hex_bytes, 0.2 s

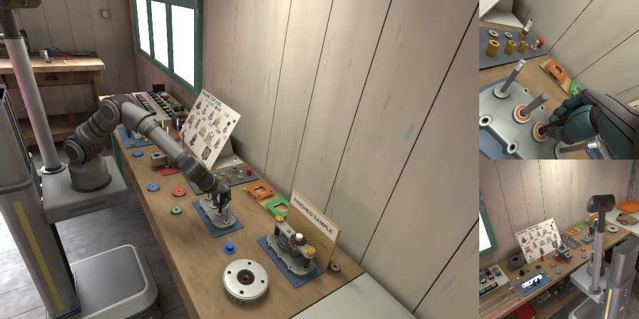R -16 656 781, 2 100 0, 86 -2 51, 4, tips 12 30 105, 20 47 105, 5 46 106. Base. Camera 726, 4 51 86, 100 -8 0

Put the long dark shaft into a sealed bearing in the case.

7FE7FB860800800800FFF80D8107F9800800800800800800800800800
